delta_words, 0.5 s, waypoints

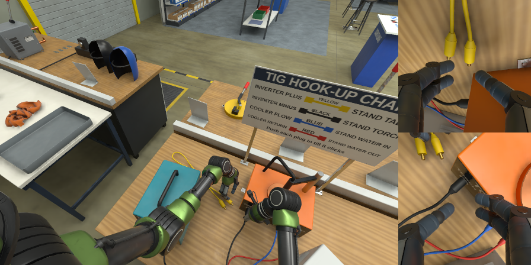R 240 818 278, 11 94 33, 86 -25 44, 28, tips 0 -23 145, 12 22 147, -12 22 147. L 154 897 393, 6 94 -33, 77 16 61, 29, tips 0 24 146, 12 -23 147, -12 -23 147. Base. Camera 978, 0 74 67, 100 0 0

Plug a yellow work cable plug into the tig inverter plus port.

R right 1 open 1t500500500i500500500m500501500 L right 4 down 62 near 3 tipaway 2 tipleft 4t500500500i500500500m500500500 B500500500
